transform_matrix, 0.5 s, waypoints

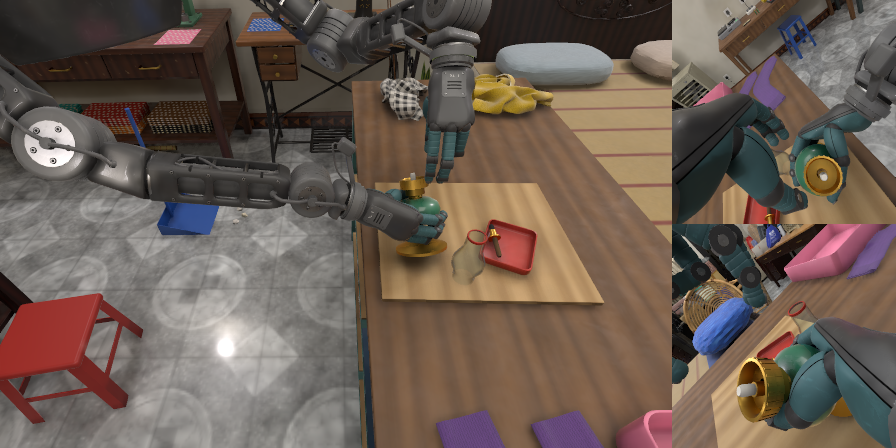R 613 277 91, 3 92 -39, 99 -9 -14, 46, tips 15 16 124, 21 78 125, 4 76 125, -12 75 122. L 609 272 194, 0 1 -100, -68 73 1, 66, tips 15 -6 125, 24 -87 125, 6 -88 125, -10 -40 66. Base. Camera 870 -175 541, -53 47 -70, 68 73 -2
right matrix: 0.161 0.987 0.031 0.613 0.380 -0.091 0.921 0.277 0.911 -0.136 -0.389 0.091; gripper: 0.046; thumb: 0.015 0.016 0.124; index: 0.021 0.078 0.125; middle: 0.004 0.076 0.125; ring: -0.012 0.075 0.122
left matrix: -0.732 -0.681 -0.004 0.609 -0.681 0.732 0.009 0.272 -0.003 0.010 -1.000 0.194; gripper: 0.066; thumb: 0.015 -0.006 0.125; index: 0.024 -0.087 0.125; middle: 0.006 -0.088 0.125; ring: -0.010 -0.040 0.066
base: 0.000 0.000 0.000

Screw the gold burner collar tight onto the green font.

right matrix: 0.402 0.915 0.028 0.616 0.220 -0.126 0.967 0.286 0.889 -0.382 -0.252 0.087; gripper: 0.028; thumb: 0.017 0.026 0.123; index: 0.020 0.072 0.124; ring: -0.012 0.072 0.121
left matrix: 0.291 -0.957 0.000 0.610 -0.957 -0.291 -0.003 0.270 0.003 0.001 -1.000 0.193; thumb: 0.015 -0.007 0.124
